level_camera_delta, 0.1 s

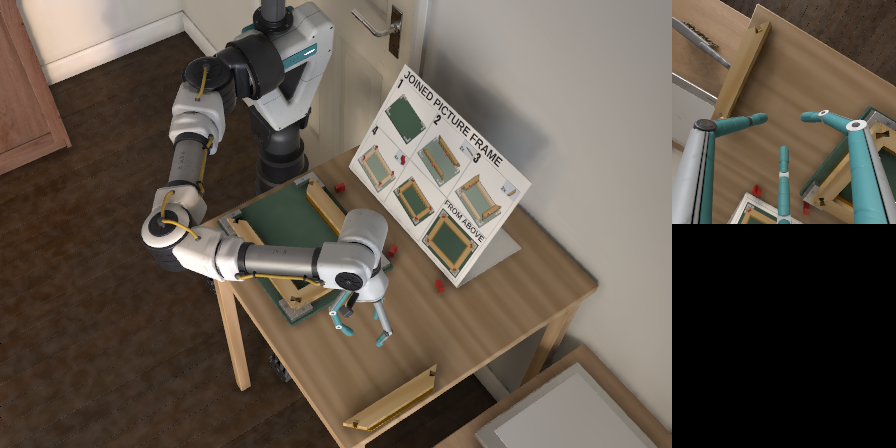R 74 1387 756, 7 99 -8, -55 11 83, 59, tips 0 -35 199, 31 18 200, -31 18 199. Base. Camera 2322, 1 81 59, 100 -1 0

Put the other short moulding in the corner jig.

R530501431502500503500t500500500i500500500m500500500 B500500500
